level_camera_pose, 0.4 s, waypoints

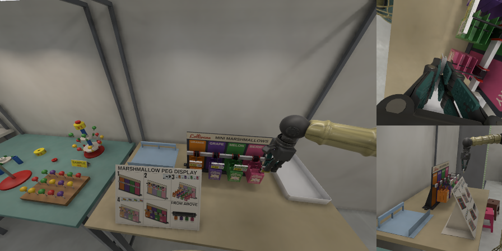R 384 485 385, -1 100 2, 11 -2 99, 8. Base. Camera 761, 0 55 84, 100 0 0
R596621346499600502511498599008 B500500500

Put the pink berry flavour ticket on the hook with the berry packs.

R597624352500600501511499599007
